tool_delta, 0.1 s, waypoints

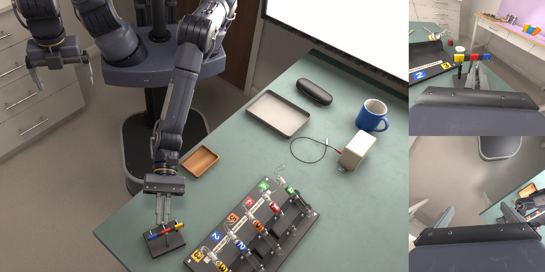R -325 631 685, 0 100 0, 98 0 21, 110. L -74 886 434, -1 32 -95, -99 -15 -4, 7. Camera 966, 3 77 64, 100 -4 0

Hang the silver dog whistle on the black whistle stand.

R500501500500500500500 L499497506500506503493
